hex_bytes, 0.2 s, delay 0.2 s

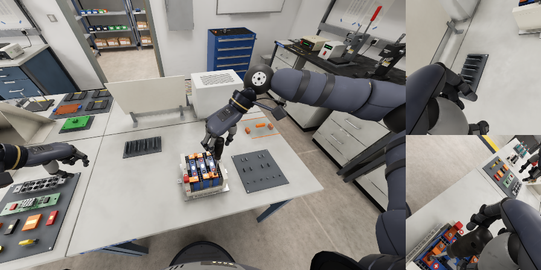R 54 370 288, 0 100 0, -89 0 -45, 44, tips 14 17 124, 24 76 126, 7 76 125, -10 40 66, -21 40 59. L -418 432 239, 0 100 0, -53 0 -85, 19, tips 15 -23 125, 16 -70 125, 6 -43 74, -10 -40 66, -21 -39 59. Base. Camera 675, 0 74 67, 100 0 0

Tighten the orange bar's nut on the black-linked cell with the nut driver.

7F98037FA7F480B50788F800800800800800800800800800800800800800800800800800800800800800CE6800800800800800800800800800800800800800800800800800800
